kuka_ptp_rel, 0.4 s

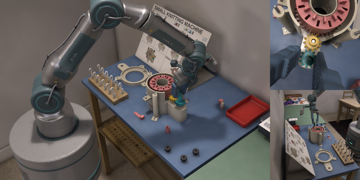R joints 31 34 99 22 58 48, 521 -208 148, 3 35 -94, 100 -5 2, 26. Torso joints 145. Base. Camera -309 -1098 1160, 43 64 -63, 79 -61 -8

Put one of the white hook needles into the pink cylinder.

PTP_REL {A1 -5.80, A2 -9.00, A3 9.46, A4 -1.57, A5 -3.86, A6 6.01}
GRIP(24.4)
